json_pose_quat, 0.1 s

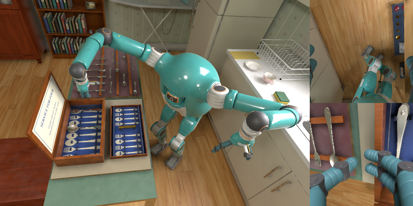R 523 -347 127, -22 -26 -94, 61 71 -35, 9, tips 0 -14 145, 12 12 147, -12 13 147. L 319 440 186, -1 0 -100, 57 -82 0, 126, tips 0 75 145, 12 -74 147, -12 -74 147. Base. Camera 897 403 914, -56 -40 -73, -66 74 10
{"right": {"position": [0.523, -0.347, 0.127], "rotation": [0.061, -0.341, -0.924, 0.165], "gripper": 0.009, "thumb": [0.000, -0.014, 0.145], "index": [0.012, 0.012, 0.147], "middle": [-0.012, 0.013, 0.147]}, "left": {"position": [0.319, 0.440, 0.186], "rotation": [0.001, -0.954, -0.300, 0.005], "gripper": 0.126, "thumb": [0.000, 0.075, 0.145], "index": [0.012, -0.074, 0.147], "middle": [-0.012, -0.074, 0.147]}, "base": [0.000, 0.000, 0.000]}

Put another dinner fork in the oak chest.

{"right": {"position": [0.484, -0.380, 0.117], "rotation": [0.046, -0.351, -0.928, 0.116], "thumb": [0.000, -0.013, 0.146], "middle": [-0.012, 0.012, 0.147]}}
